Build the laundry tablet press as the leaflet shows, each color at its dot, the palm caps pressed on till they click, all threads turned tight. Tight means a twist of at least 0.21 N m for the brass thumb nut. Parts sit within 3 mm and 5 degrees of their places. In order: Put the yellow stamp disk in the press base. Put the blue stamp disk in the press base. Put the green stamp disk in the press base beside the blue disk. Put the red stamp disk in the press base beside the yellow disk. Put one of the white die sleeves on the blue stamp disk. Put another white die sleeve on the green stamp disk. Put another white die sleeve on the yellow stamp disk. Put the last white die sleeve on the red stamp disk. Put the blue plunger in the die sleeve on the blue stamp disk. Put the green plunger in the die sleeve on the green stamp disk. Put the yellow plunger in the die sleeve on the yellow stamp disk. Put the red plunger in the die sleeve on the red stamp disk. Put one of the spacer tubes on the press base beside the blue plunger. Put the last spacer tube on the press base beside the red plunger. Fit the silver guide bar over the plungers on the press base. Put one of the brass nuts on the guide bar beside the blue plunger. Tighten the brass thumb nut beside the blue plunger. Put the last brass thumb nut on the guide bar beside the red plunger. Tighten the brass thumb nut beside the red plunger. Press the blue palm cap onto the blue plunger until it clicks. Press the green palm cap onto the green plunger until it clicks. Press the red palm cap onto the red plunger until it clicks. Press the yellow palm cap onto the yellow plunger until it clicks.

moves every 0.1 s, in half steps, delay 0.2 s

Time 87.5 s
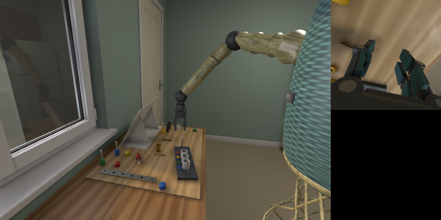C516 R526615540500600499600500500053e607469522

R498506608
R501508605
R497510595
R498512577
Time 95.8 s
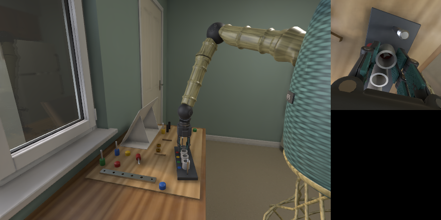C516 R526623472500600501600500502040e571459505

R499498497
R501486498e513494506
R500470500
R497454498
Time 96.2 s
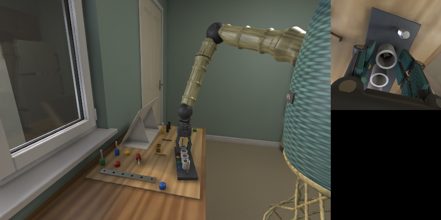C516 R527622472500600501600500502053e572458506

R489446495
R466458486
R441476476500500500500e474494482
R415486468e457508475
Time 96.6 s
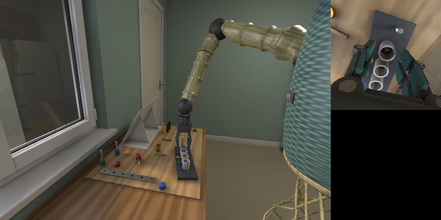C516 R525613472500600501600500502053e574451504

R401488464e447512468
R398488461500502500500e443516466
R398488461e447520468
R397490466e448524469
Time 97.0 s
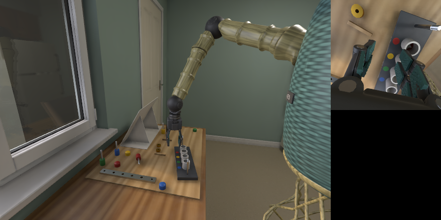C516 R506610465500600501600500502053e563454498

R393490472499500502473e449526468
R392490481e454530471
R390490490e458536473
R392490498e459540474
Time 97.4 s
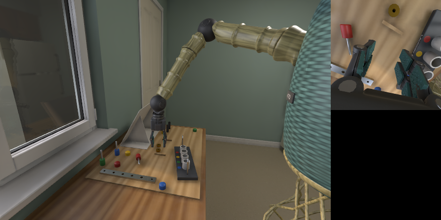C516 R484608458500600500600500501043e552459492

R392490506e460540473
R392490516e460544473
R393490521502502501500e462548471
R393492526
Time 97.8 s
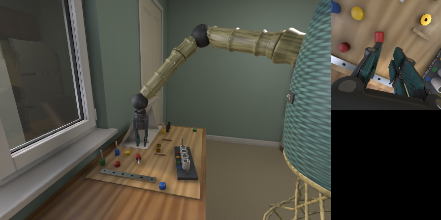C516 R460606458501600500600499501026e544469486

R393494528
R400498526
R411502524
R437510517
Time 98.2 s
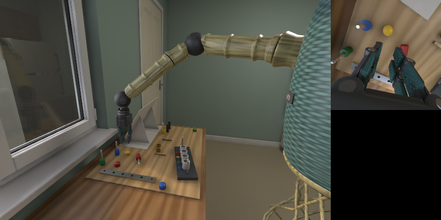C516 R437604464501600500600499500026e534480477

R465514512
R485510507
hold
hold
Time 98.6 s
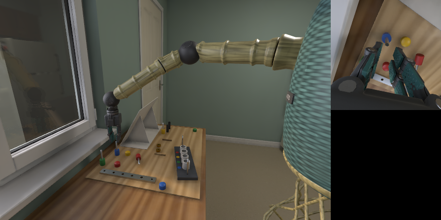C516 R425606467501600500600499500026e529489471

R500498500
R500498500500500500500
hold
R500506500
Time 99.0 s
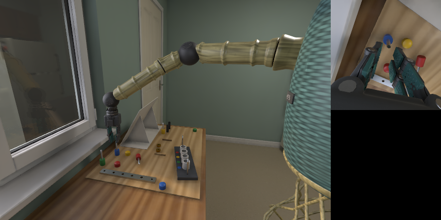C516 R425606467500600500600500500026e529488471

R500516500
R500530500e500526500
R502546501
R504550501
R503538499
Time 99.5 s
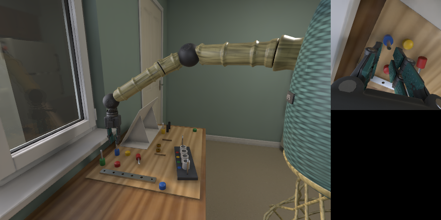C516 R425611467500600500600500500026e529494471

R501520498
R499506497499500502500
hold
R500500500
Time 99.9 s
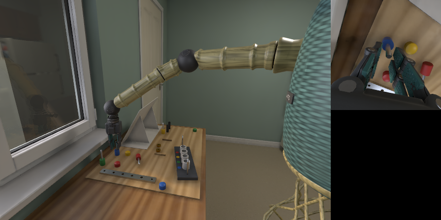C516 R425618467500600500600500500026e528497470

R500500500500500500474
hold
hold
hold
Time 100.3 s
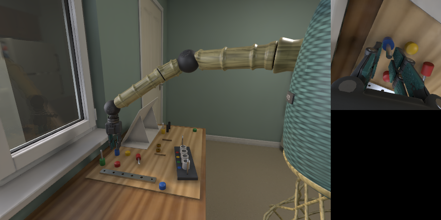C516 R425618467500600500600500500010e528498470

R500500500
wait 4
R500500500
hold
hold
R503488499
R507474497
R520450492
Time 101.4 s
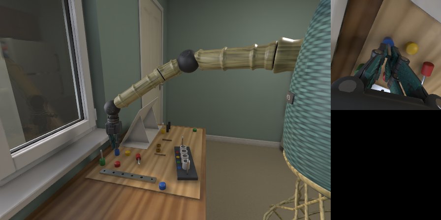C516 R426618467500600500600500500009e529497470

R539436486e529430539
R564436478
R584448470
R593460467
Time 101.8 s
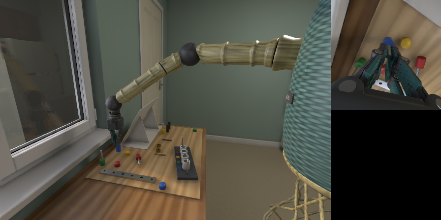C516 R431607465499600500600501500009e534482477

R597470465
R600480464e543438532
R603484464e540444527
R603490464e535446519
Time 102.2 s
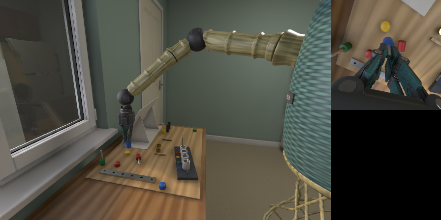C516 R451600458499600500600501500009e543465485

R601494463e531450512
R601496463501498498500e529452508
R601496463e525454505
R601498463e520454499
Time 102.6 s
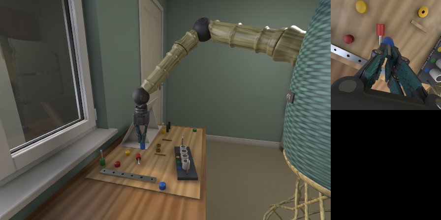C516 R475598450499600500600501500009e551453487

R601500463e518458498
R601502463e515462493
R601502463e511464491
R600502464e506468487
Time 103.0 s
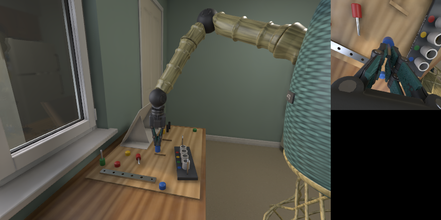C516 R494598443499600501600501501009e554444487

R600504464500500500500e504474488
R593506467e503484492
R584510470e503498502
R558512479e501508506
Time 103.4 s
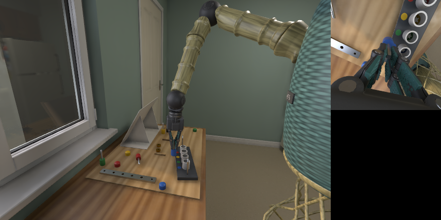C516 R516599435498600501600502501009e556438484

R533512487e498512506
R515508493
hold
hold
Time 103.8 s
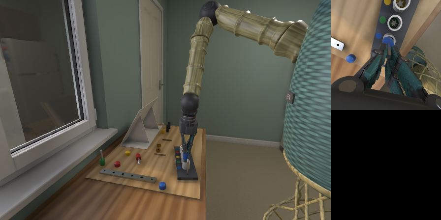C516 R527601431499600501600501501009e556440486

hold
R499500502500498500500
R499504502
R500508500498500499500
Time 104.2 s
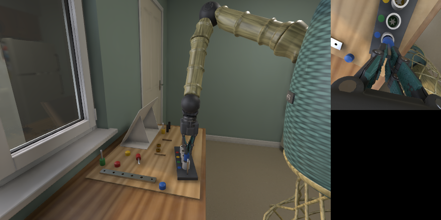C516 R527601431499600501600501501009e555440485

R500510500
R500510500
R500510500
R498508499
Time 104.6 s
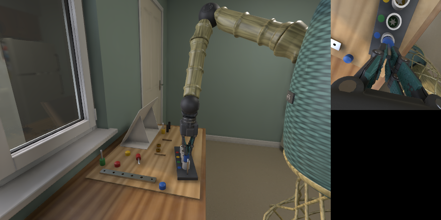C516 R527603431499600500600501501009e555442486

R498508499
R501510498
R501510498
R500510500
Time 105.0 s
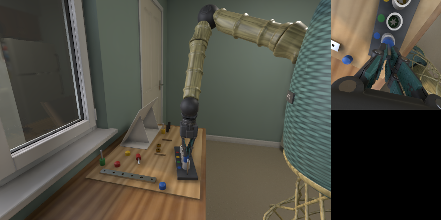C516 R527606431499600500600501501009e554444486

R500510500
R500510500
R500510500
R500510500
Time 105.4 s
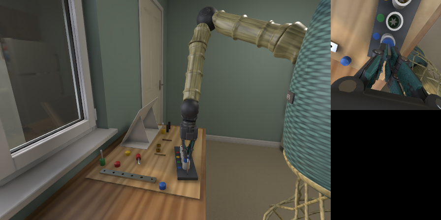C516 R527608431499600500600501501009e553446486

R500510500
R501508498
hold
hold
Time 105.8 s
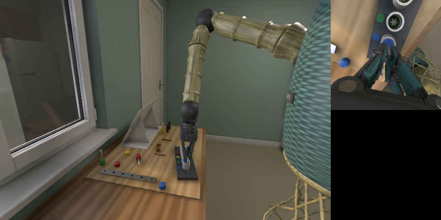C516 R527610431499600500600501501009e552448486

hold
R498500499500500500516
hold
hold
hold
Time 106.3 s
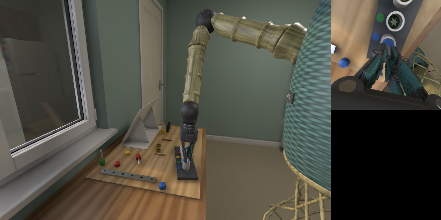C516 R527610431499600500600501501009e552448486

hold
hold
R500492500
R500478500e512482501
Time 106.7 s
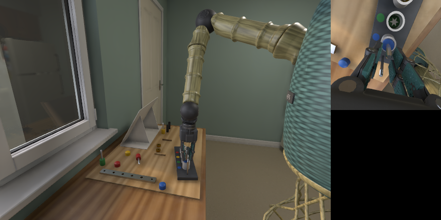C516 R527610431499600500600501501025e552448486

R501460498e518464498
R501440498500498500500e525444493
R490440500e521444488
R472460502500496500500e507462483
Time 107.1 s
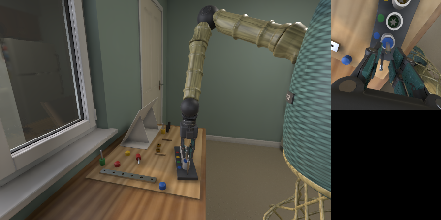C516 R527602431499600500600501502025e555441486

R443482505501488498500e490484479
R417496508501480498500e480504484
R398502510500474500500e477522491
R391504510500468500500e479534502
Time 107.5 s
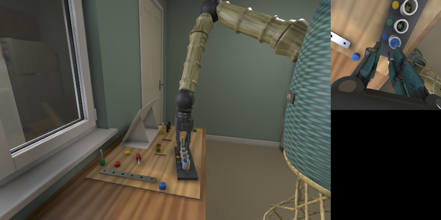C516 R515597432500600500599500510025e554436482

R393504511500466500500e479544505
R390504512499466502500e478548504
R390506512499468502500e476552503
R391506510502468501500e472552498
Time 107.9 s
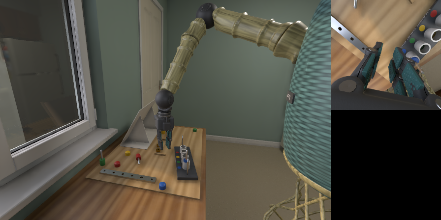C516 R492597435500600500594500534025e550445483

R390508512502466501500e470556494
R390508512501466503500e470558491
R390508512501466503500e467560487
R391508510501466503500e463560479
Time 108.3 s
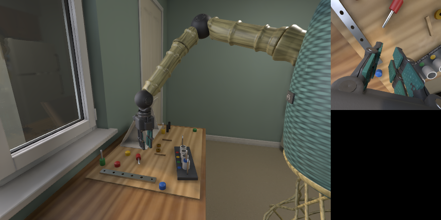C516 R465599438501600500581500558025e543458482

R393510511502466501500e462562474
R391510510502468501500e459566467
R388512510501468503500
R390514512501468503500
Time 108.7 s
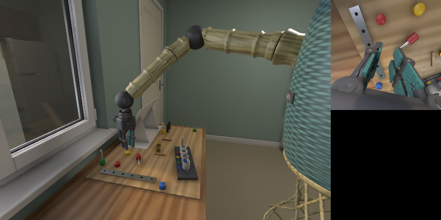C516 R445600440501600500567499574025e535472476

R394514512501474503500
R401516510502482501500
R421518506503490502500
R449518504
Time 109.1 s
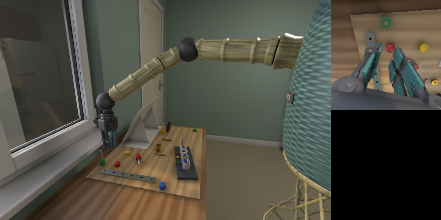C516 R422603442502600499552500586025e525488465

R474512502
R492504502501500503500
Re501508506
hold
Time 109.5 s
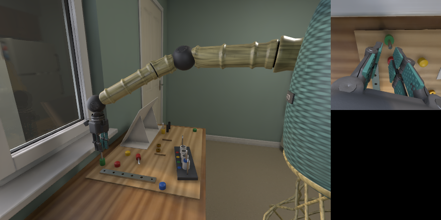C516 R415606443501600499550500587025e521494458

hold
hold
R502506504
R505514506
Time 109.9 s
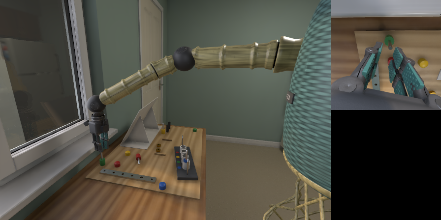C516 R415606443500600500550500587025e522495459

R505520506502502501500
R503522502
R501534498
R501542498
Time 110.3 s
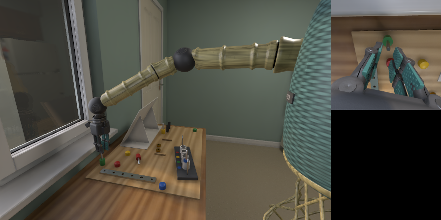C516 R416610444500600500551500586025e522497459

R501538498
R499524502
R500512500
hold
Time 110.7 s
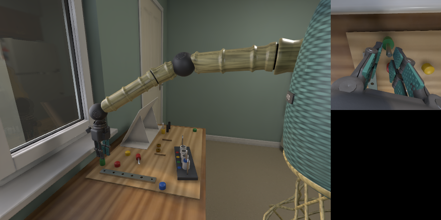C516 R416617444500600500551500586025e521502457

hold
R500498500500498500475
hold
R500500500500500500500
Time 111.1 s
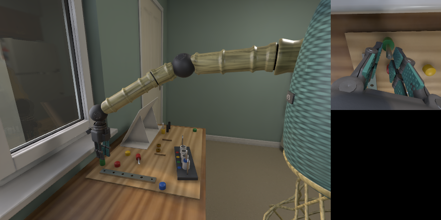C516 R416618444500600500550500586025e521503457

hold
hold
hold
R503488499
R508472498
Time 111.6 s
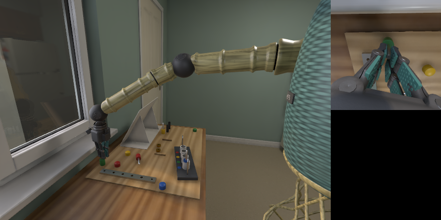C516 R416618444500600500550500586009e521503457

R529454500500502500500
R553446500500504500500
R578450500498512499500e543418568
R596464498498520499500e547424569
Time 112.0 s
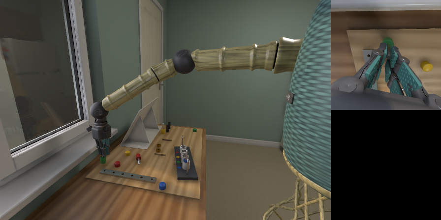C516 R420611444499600501551500586009e524491464

R605480499498528499500e551428564
R608486499498532499500e545430551
R608488499498534499500e544432542
R609490500499536497500e543438537
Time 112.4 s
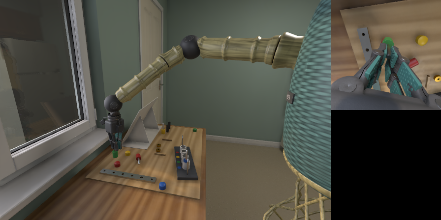C516 R440605444499600500564501577009e535475477

R609490500499536497500e542440531
R608492499498534499500e539440524
R608492499500536500500e538442522
R608490499501536498500
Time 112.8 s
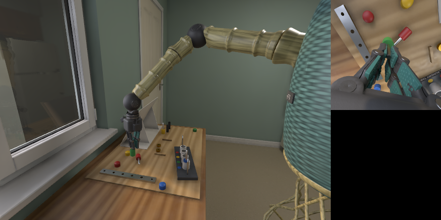C516 R466603444498600500583501555009e544461484

R609490500499536497500
R608490499499534497500e533446508
R607490501501534498500e533450506
R609492500500536500500
